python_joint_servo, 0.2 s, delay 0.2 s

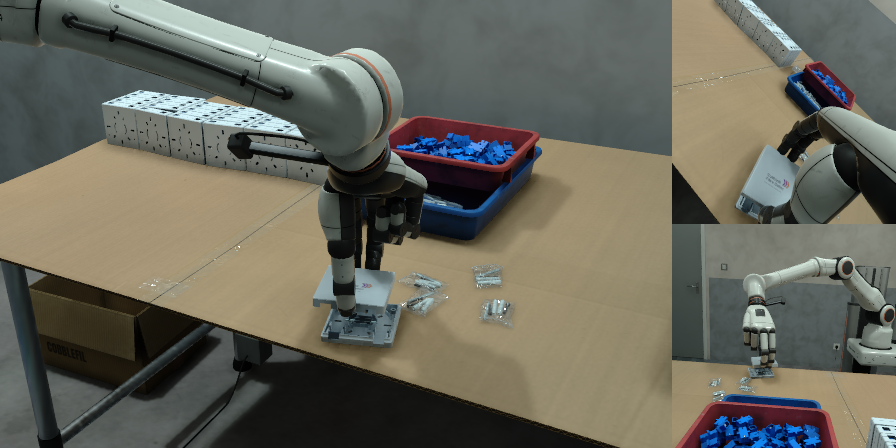R joints 64 48 62 16 82 -119, 484 -561 64, 0 0 -100, 96 29 0, 80, tips 21 13 176, 33 114 178, 9 114 178, -14 61 80, -31 59 72. Torso joints 378. Camera -267 -973 529, 79 46 -42, 49 -87 -2
arm.servo_j([1.116, 0.835, 1.076, 0.277, 1.428, -2.068])
arm.gripper.move(0.080)
arm.move_thumb(0.021, 0.013, 0.176)
arm.move_index(0.033, 0.114, 0.178)
arm.move_middle(0.009, 0.114, 0.178)
arm.move_ring(-0.014, 0.061, 0.080)
arm.move_little(-0.031, 0.059, 0.072)
torso.move(0.378)

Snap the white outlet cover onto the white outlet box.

arm.servo_j([1.122, 0.879, 1.022, 0.266, 1.447, -2.093])
arm.gripper.move(0.065)
arm.move_thumb(0.023, 0.044, 0.172)
arm.move_index(0.032, 0.098, 0.176)
arm.move_middle(0.008, 0.099, 0.175)
arm.move_ring(-0.014, 0.061, 0.079)
arm.move_little(-0.030, 0.059, 0.073)
